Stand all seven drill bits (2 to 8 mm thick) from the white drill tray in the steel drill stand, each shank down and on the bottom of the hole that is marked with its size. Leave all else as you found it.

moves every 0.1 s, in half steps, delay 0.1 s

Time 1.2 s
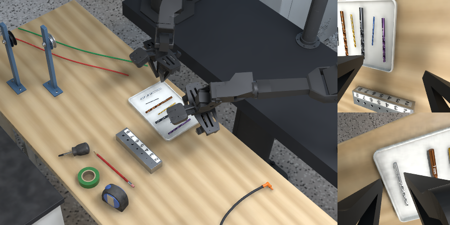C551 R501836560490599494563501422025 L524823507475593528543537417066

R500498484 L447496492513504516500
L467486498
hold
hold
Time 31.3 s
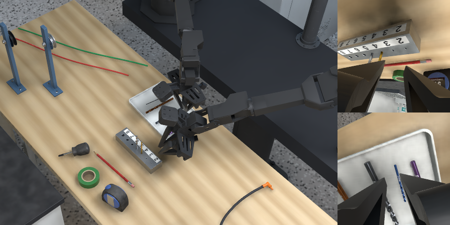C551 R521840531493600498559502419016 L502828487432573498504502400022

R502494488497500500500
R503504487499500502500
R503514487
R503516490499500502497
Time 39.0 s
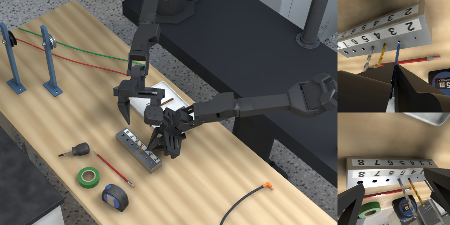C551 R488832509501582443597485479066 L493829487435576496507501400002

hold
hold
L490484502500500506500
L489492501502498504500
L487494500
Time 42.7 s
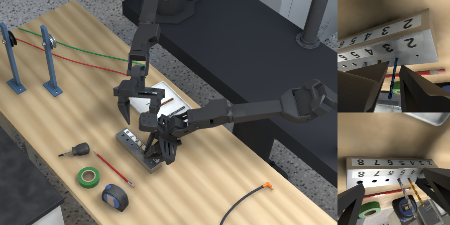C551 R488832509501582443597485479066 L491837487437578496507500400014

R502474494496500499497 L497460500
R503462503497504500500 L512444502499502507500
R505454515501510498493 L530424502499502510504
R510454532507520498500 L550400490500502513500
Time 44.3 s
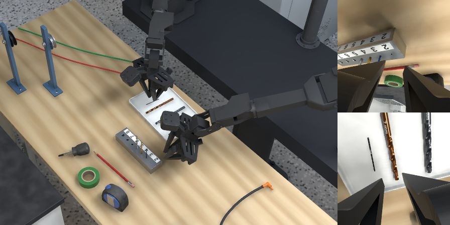C551 R496834540494599490566497425015 L506829483437577496507501400021

R520508551523526491500
R515514526515518495500
R510518503505510497500
hold
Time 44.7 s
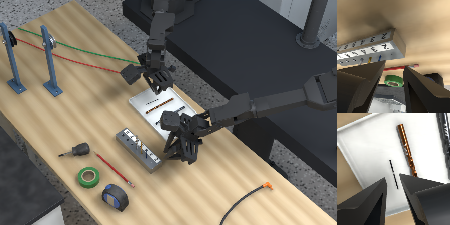C551 R498838547497600502556504417015 L506829483437577496507501400021

R505502491
hold
hold
R504504495498500499500
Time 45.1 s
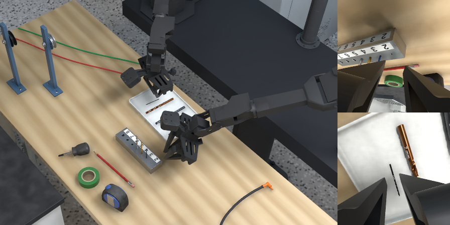C551 R498839546497600503556504417015 L506829483437577496507501400021

R504516498498498499497
R504524498
R503524500500498500500
R504516498
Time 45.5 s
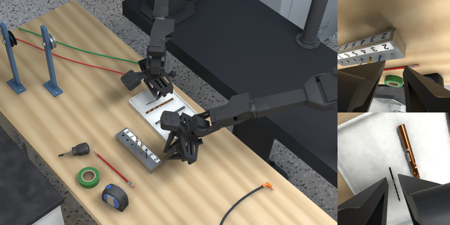C551 R499843546497600503556504417012 L506829483437577496507501400021

R504510498
R503506497
R503506497
hold
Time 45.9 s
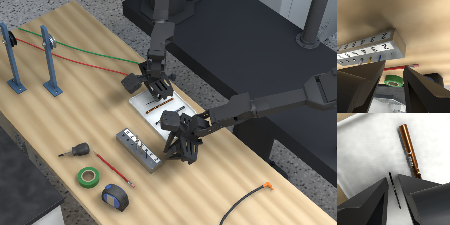C551 R499845546497600504556505417012 L506829483437577496507501400021

hold
R502488494496500499500
R502478491493500499488
R502476488
hold
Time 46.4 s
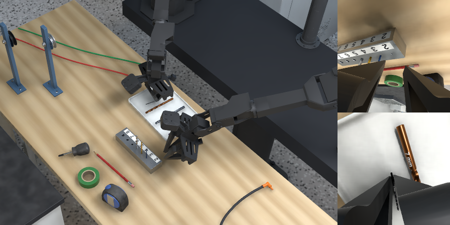C551 R499845546498600503556504417001 L506829483437577496507501400021

hold
R501470490 L493450502501500508500
R499446489490498502500 L492460506506504508500
R499420483486494504500 L491470513513506506500
R501408472476486506500 L491470523523512504500
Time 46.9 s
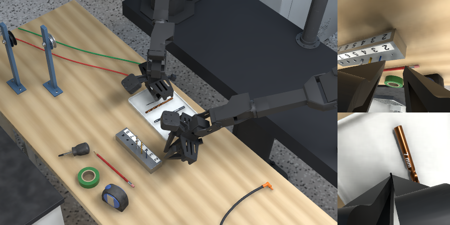C551 R499845546498600504556504417001 L506829483437578497506502400021

R507408461467476508500 L493470530530514502500
R510420454460470510500 L495474540537518500500
R515432452458466512500 L494472547540518500500
R515440452458466512500 L494470553543520499500
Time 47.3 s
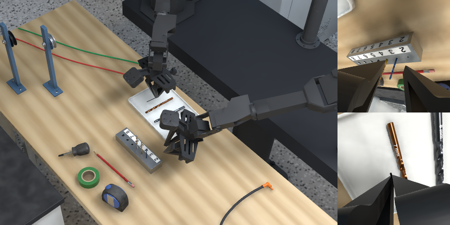C551 R499837542494599490566497425001 L506828489439578516496517402021

R513440451458464512500 L494468553544520501500
R513440451457464511500 L496466554544520501500
R512438452456466512500 L497466556544520501500
R515436452457466511500 L497464556544520501500
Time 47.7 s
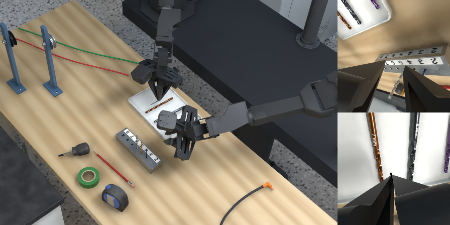C551 R501834536492596473579490439001 L507827497444574538487537408021

R518434455457466511500 L496464557544522501500
R518434455457466511500 L495464556544522501500
R518434455455468509500 L495464556543524502500
R516436456457468508500 L495464556540522502500
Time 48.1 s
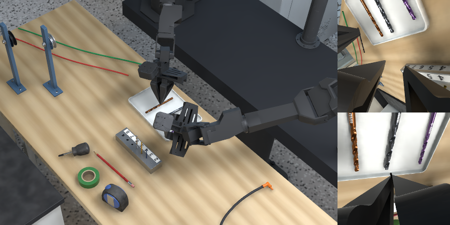C551 R503830528494587452591485461001 L507825507453562563477560424021

R517438459459470508500 L496464554537522503500
R511440465465476507500 L495466546531518503500
R505444473472484505500 L497468537526514504500
R501448483 L496470526
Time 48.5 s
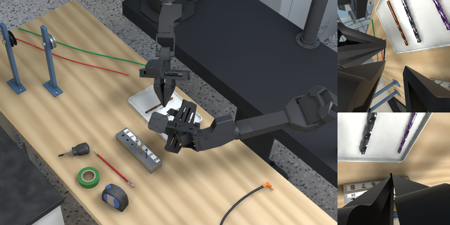C551 R506827522500578437597484480001 L507823515462549578471574439021

R498454490484496500500
hold
R498456496
L495478506502502504497
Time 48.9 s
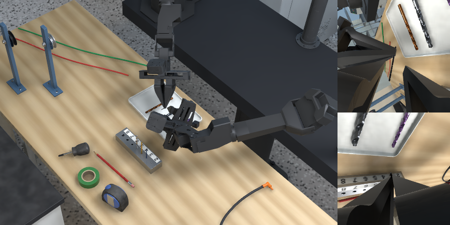C551 R506826521501576434597484484001 L507823517464546581470577444021

L488480511
R498456496 L479482519
L474484525
L474484528
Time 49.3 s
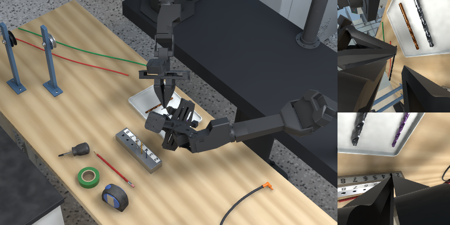C551 R506826521501575434597484484001 L506823517464545582470577444018

L481482523
L487478515499502507497
hold
hold
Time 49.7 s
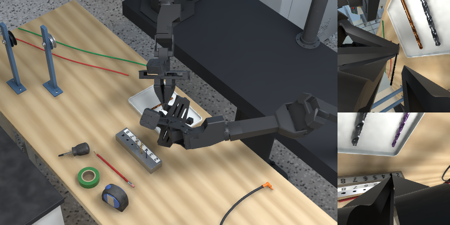C551 R506826521501575434597484484001 L503824521465545582470577444015

hold
hold
L496478502500500506485
hold
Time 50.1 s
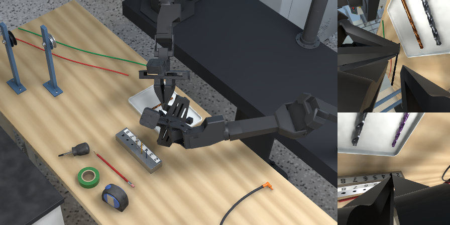C551 R506826521501575434597484484001 L503823521464545582470577444001

hold
hold
R498456496492500501513
hold
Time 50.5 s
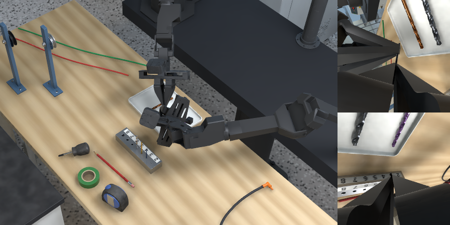C551 R506826521502575434597484484012 L503823521464545582470577444001

hold
hold
R498452499 L494464495496498507500
R498442509492498501500 L490436481492496512500
R494448498495490503517 L486426467487490515500
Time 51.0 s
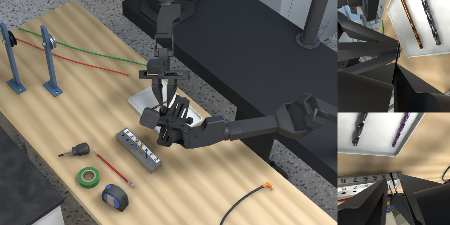C551 R506825522502576435598484484014 L503824520464546581470577443001

R485472469499480507500 L488430453477486517500
R475492437502472510517 L490436444469480518500
R468514415505468510500 L493448444464476517500
R466520411505466510514 L493456447463474516500
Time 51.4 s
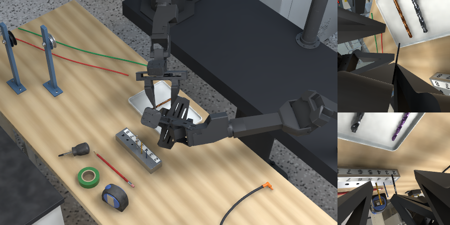C551 R504826515507578438600491499047 L502822513456556570473567431001

R469514413504466511500 L493458447460474516500
R474508423502470510505 L494458445460476516500
R480500441502478507500 L496454446460476516500
R487492460499486504500 L494454445459476518500
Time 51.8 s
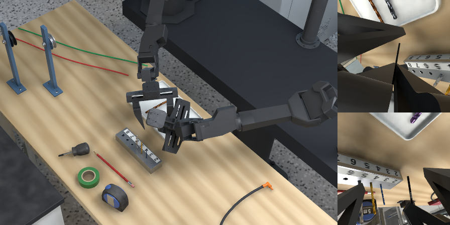C551 R499832504513581443599496517065 L501824504445567550482550415001

R492484475 L494452445459474518500
R497478485494496500500 L493454444459476518500
R499476489 L493454447459476518500
L493454447459478518500
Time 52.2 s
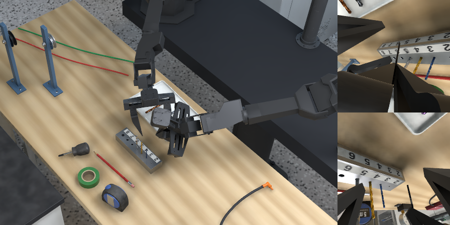C551 R499833501514582444598497520065 L500825495437573527494529405001

L493452449459478518500
L492462451460480516500
L489484457464482511500
L484494466471488509500
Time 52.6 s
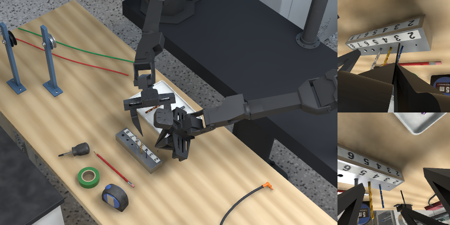C551 R499833501514582444598497520065 L499827486433574503506509401001

L477494478479492509500
L476498488
L478490495
hold
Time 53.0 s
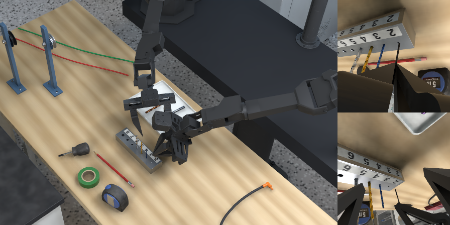C551 R499833501514582444598497520065 L497830483432573494510501400001

hold
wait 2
L487482502500502506500
L485488503500504506500
L485490503
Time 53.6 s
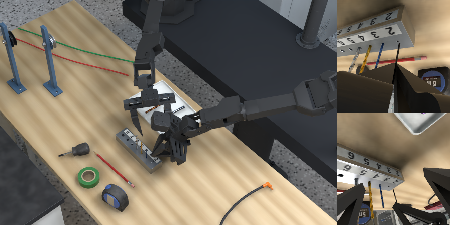C551 R499833501514582444598497520065 L497830483432573494509501400001

L486488501
L486482498
L486482498
L487484497
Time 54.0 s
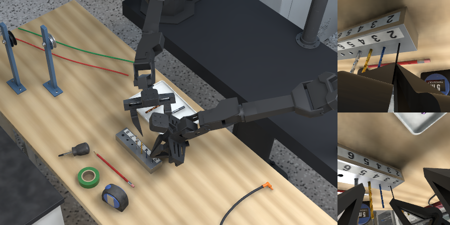C551 R499833501514582444598497520065 L496832484432573496508501400001

hold
L488486498
hold
hold
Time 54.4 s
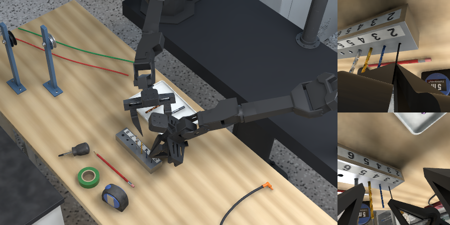C551 R499833501514582444598497520065 L495832484432573496508501400001

hold
L496460499499500507500
L498438499499502510500
L506432500497504510500
L508436499495506509500
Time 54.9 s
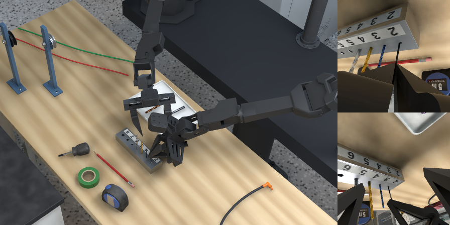C551 R499833501514582444598497520065 L495831484432573496506500400001

L504452498494506508500
L494476498495504506500
L488482498498502506500
L487484497
